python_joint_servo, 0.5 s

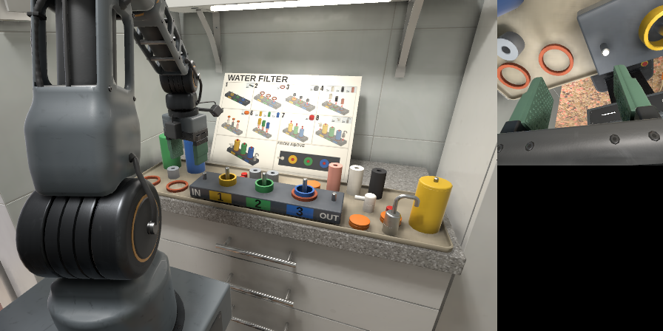R joints -18 12 116 0 52 29, 431 119 102, 1 0 -100, -20 -98 0, 70. Torso joints 404. Camera -133 -261 364, 85 33 -40, 36 -93 -2
arm.servo_j([-0.313, 0.207, 2.020, -0.007, 0.910, 0.514])
arm.gripper.move(0.070)
torso.move(0.404)

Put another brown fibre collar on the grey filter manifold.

arm.servo_j([-0.420, 0.336, 2.004, -0.008, 0.796, 0.596])
